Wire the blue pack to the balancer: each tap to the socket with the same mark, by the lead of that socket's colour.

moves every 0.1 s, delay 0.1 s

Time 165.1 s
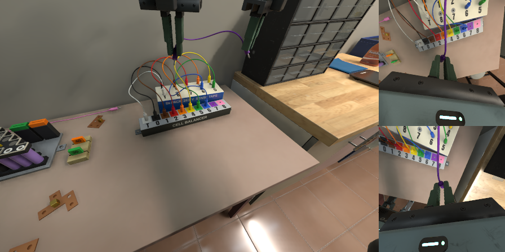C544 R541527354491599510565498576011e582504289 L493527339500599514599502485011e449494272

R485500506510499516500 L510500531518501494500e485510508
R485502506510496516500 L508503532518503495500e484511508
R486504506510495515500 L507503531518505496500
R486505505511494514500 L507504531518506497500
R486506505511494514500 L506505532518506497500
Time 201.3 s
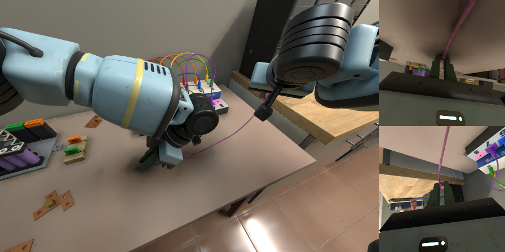C544 R557550334528571565408500540011e614531283 L468585296431571484522500402011e440511282

R495478503499512506500e487474502 L505463508505493496500
R495487506498515508500e485475502 L506469511505490495500
R494492508498516509500e486477501 L506473512506489495500
R494493507499517509500e485478501 L506474512507489495500
R494494506499517509500e485483502 L506475512507489494500
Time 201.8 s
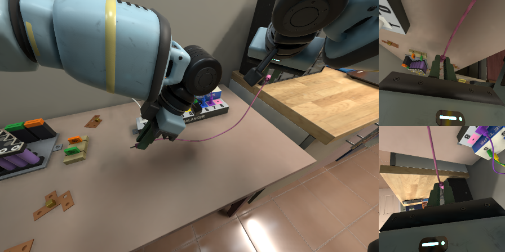C544 R554540336532576556420491559011e608516283 L471567301439577481536506407011e439501277

R494494507498517509500 L506475513507489494500
R494495507498517509500 L506475513506488494500
R494495507499516509500 L506475512506489495500
R494494506499516509500e486492503 L506475512507489495500
R494494506498516509500e485487501 L506476512507489494500
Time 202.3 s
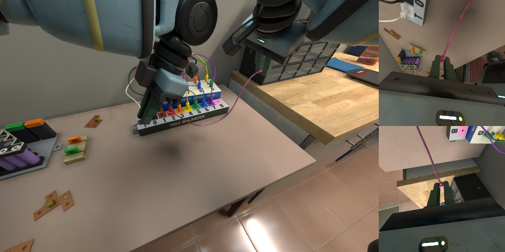C544 R551537340534584543445481582011e599511286 L474553308452585480556512418011e438497274

R493494506498517509500e486491502 L506477512507489494500
R493494507499517509500e486496504 L506479512507489495500
R494495507499517509500e487498504 L507482513506489495500
R494495506498516510500 L507483513506489494500
R493494506498516510500 L507484512507489494500
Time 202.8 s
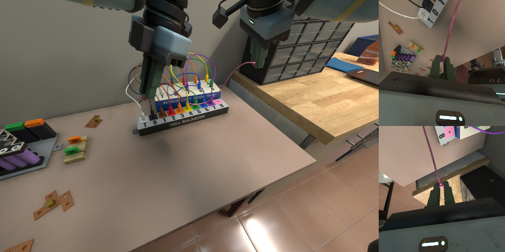C544 R547534344531591529478477595011e592507288 L478540315466592482574515434011e440494272

R493494506499517509500 L506486512507489495500
R493494507499517508500 L506488513507489495500
R493495507498516509500 L507490513507489494500
R493495507498516509500 L507491513507489494500
R493494506499517509500 L506492513506489494500e504497498
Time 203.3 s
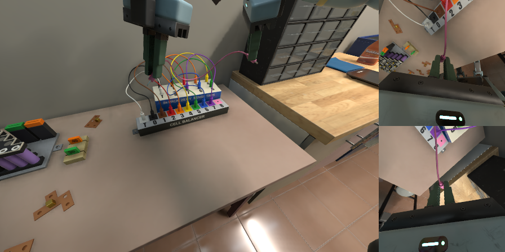C544 R544530347521596517513480597011e584507290 L481533322479597489588513454011e442493271

R492494506499517509500 L506492513506489494500
R493494507499517510500 L507492513507489494500
R493495507499516510500 L507492513507489495500
R492495507499516510500 L506492516508489495500
R492495508500515511500 L506493518510490494500
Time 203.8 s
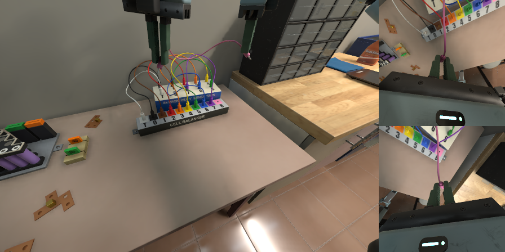C544 R540527351507599510546488588011e578507291 L485529329491600498596508475011e444492271

R492496509503513513500 L505495521513491494500
R492498509505511515500e514503499 L504496525515493494500e490501501
R493501509507508516500 L503499529517495495500e486506504
R493502510509504516500 L501501531518497496500e482509506
R493504510511501516500 L499503532519500497500e480510507
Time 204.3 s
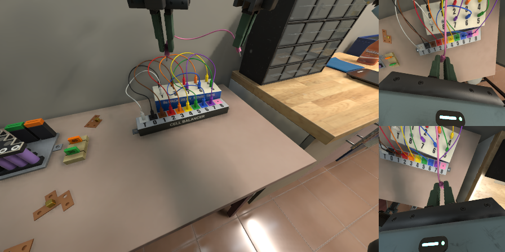C544 R535526356485597517567498574011e582509291 L487526342501598522600501491011e441493271

R494505510512500515500e530523499 L499504531519501497500e480512507
R495505509512499514500 L499505531519501498500e481516508
R495507509513498515500 L498506532520501498500e481514507
R495515509513498515500 L497513532520502498500
R496525509512498513500 L498521529518502499500
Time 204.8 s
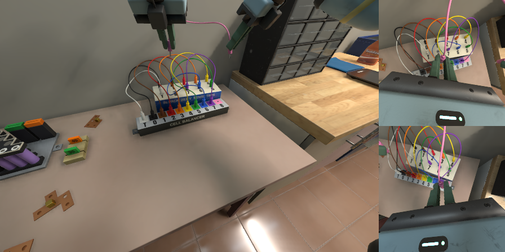C544 R532528361458583537567500574011e599520290 L487529359506583555600499490011e430500275

R497539506508498509500 L499533520512501499500
R499550503504499505500 L499542510506501499500
R499554501 L500545504e492515505
R500553500e510523495 L499545501
R500545499e508517495 L500538500
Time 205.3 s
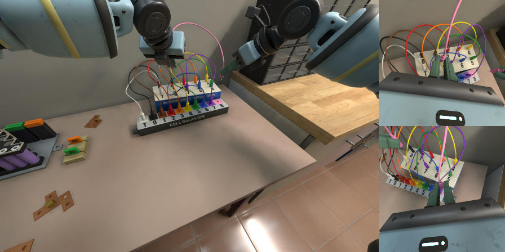C544 R531550364447571547566500576011e610538286 L486547368509571570599500487011e423509279

R501535499 L500529500
R500521499 L500518500
R500508500 L499507500
R500501500
L500500500
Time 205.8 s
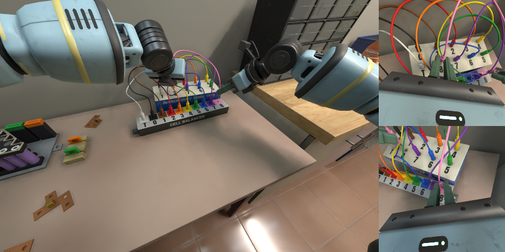C544 R531566364447571546566500576011e613545285 L486561368509571570599500487011e422514281

hold
hold
hold
hold
hold
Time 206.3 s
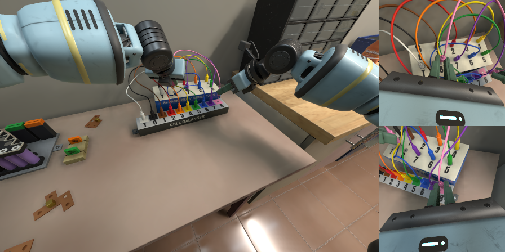C544 R531566364447571546566500576011e613545285 L486561369509571570599500487011e422514281

hold
L499489499
L499478499
L498472499
L497472499
L493482497
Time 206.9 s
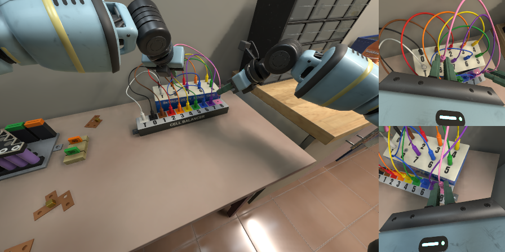C544 R531566364447571546566500576011e613545285 L486551368509571570599500487011e422511280

L489496496e490495495
L492510497e492500498
L498520499e497506502
L503525501e502509505
L505523502
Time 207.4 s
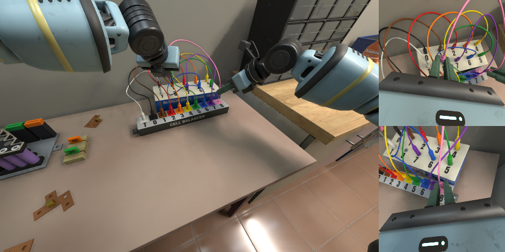C544 R531566364447571546566500576011e613545285 L483554367509571570599500488011e419510278

L507518502
L507514502
L505508502
L502504501
hold
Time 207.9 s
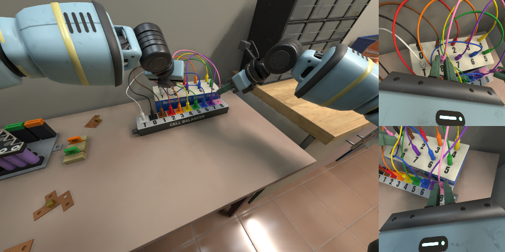C544 R531566364447571546566500576011e613545285 L486562368509571570599500487011e421514281

hold
R500505500 L501502500
R500509500 L502505501
R500510500 L502507501
R500508500 L501507501
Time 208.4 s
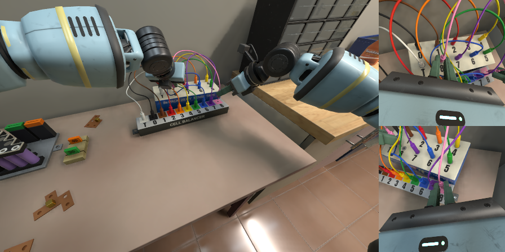C544 R531569364447571546566500576011e613546285 L486563368509571570599500487011e422515281

R500507500 L500507500
R500506500 L500506500
L500504500
hold
hold
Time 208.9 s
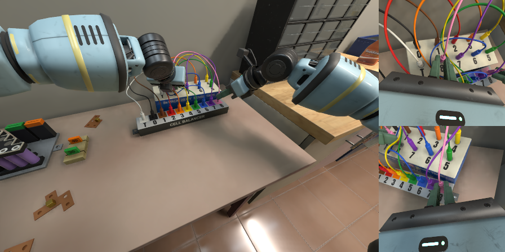C544 R531571364447570547566500575011e613547285 L486566368509571570599500487011e422516282

R500507500 L500506500500500500500
R500512500 L500511500
R499514500 L500513500
R499516500 L500514500
R499519500 L500518500e503503502
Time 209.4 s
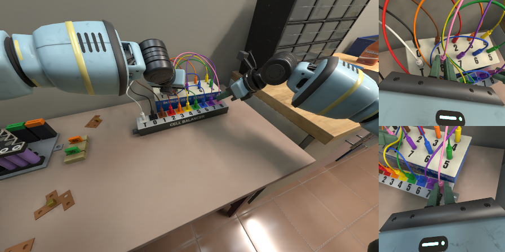C544 R531573364446569548566499575011e614548285 L486568369509569572599500488011e421518282

R499519500 L500518501e502503501
L500517500
hold
R499513500 L500512500
R499508500e497497502 L500507500
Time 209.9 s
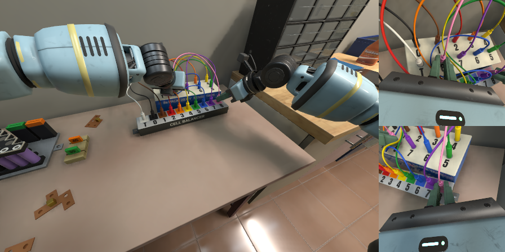C544 R531574364445568549566499575011e614549284 L486568369509568573599500487011e421517282

R499504500e498493502 L500503500
R499500500e498494502 L500499500
R499499500e497498502 L500498500
hold
hold
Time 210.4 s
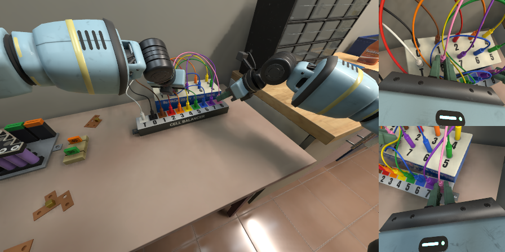C544 R531574363447571546566500575011e614548284 L486568368509571570599500487011e422517281

hold
R500499500500500500510 L500498499500500500510
R500499500500500500509
hold
L500501500
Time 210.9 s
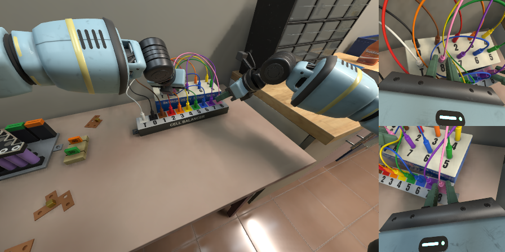C544 R531573364447571546566500575020e613548285 L486568368509571570599500487021e422516282

R501499499 L500500499
R506491495 L499492493
R511481490500500500540 L498481485500500500540
R515473484500500500540 L499473477500500500540
R518468479500500500540 L502468472500500500540
R519466473500500500539 L505466467500499500540
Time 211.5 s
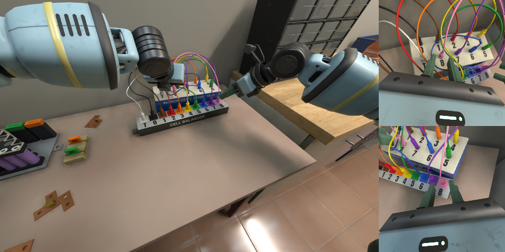C544 R535566359447571546566500575041e617545281 L486560362509571570599500487036e418512279

R518464468 L509465464500500501529e492487491
R518464467 L509465463e491495494
R516467470 L508468466e495498497
R512475476 L507475474e498500499
R508483484 L505484483
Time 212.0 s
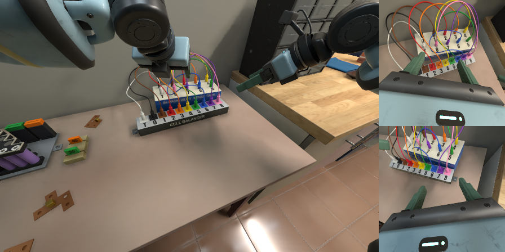C544 R545547343447571547566499575080e628538271 L490541343509570570599500488080e414505274

R504492493 L502493492
R501498498 L501498498
Re502498498
hold
hold
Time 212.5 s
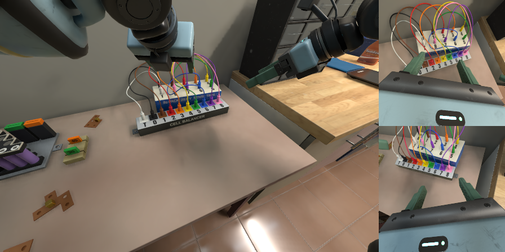C544 R547542338447571546566500575080e630536268 L491536338508571570599500488080e414504274

hold
hold
hold
hold
hold
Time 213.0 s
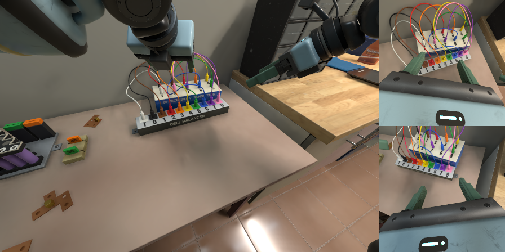C544 R547541338447571547566500575080e630535268 L491536338508571570599500488080e414504274

hold
hold
hold
hold
hold
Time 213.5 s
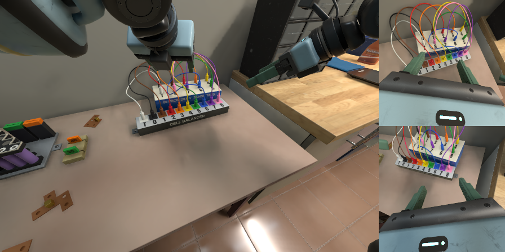C544 R547542338447571547566500575080e630535268 L491536338508571570599500488080e414504274

done
